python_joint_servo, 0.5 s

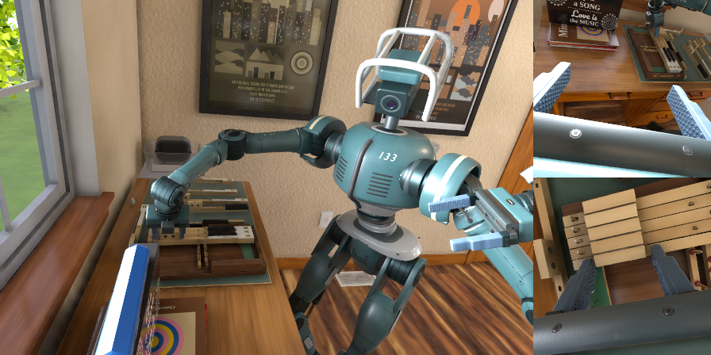R joints 87 26 -99 54 -101 101 145, 564 -313 82, -21 -39 -90, -88 47 0, 63. L joints 1 53 58 136 -63 90 -1, 299 291 357, 59 -70 -41, -74 -67 9, 110. Torso joints 356. Base. Camera 919 441 631, -64 -67 -39, -75 65 11
right.servo_j([1.512, 0.460, -1.732, 0.941, -1.764, 1.770, 2.536])
right.gripper.move(0.063)
left.servo_j([0.017, 0.924, 1.008, 2.381, -1.102, 1.575, -0.025])
left.gripper.move(0.110)
torso.move(0.356)
base.move(0.000, 0.000, 0.000)

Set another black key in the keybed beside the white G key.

right.servo_j([1.565, 0.509, -1.720, 1.013, -1.751, 1.825, 2.544])
